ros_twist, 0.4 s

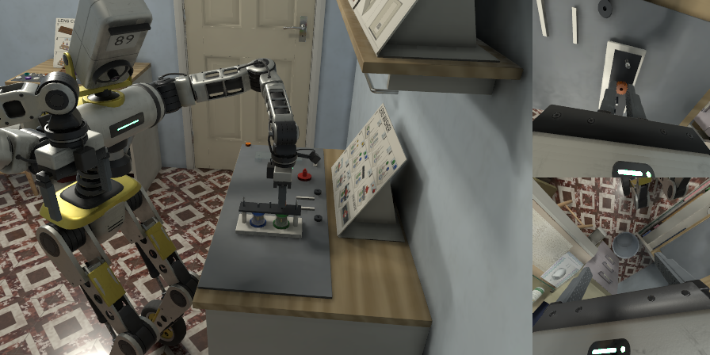R 278 -292 1080, 0 0 -100, 0 100 0, 110. L 466 196 867, 0 0 -100, 41 -91 0, 18. Base. Camera 922 -746 1539, -41 76 -50, 87 49 2

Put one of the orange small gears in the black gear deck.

right_twist: {linear: {x: 0.000, y: 0.000, z: 0.000}, angular: {x: 0.00, y: 0.00, z: 0.00}}
right_gripper: {position: 0.110}
left_twist: {linear: {x: 0.000, y: 0.000, z: -0.025}, angular: {x: 0.00, y: 0.00, z: 0.00}}
left_gripper: {position: 0.010}
cmd_vel: {linear: {x: 0.000, y: 0.000}, angular: {z: 0.000}}
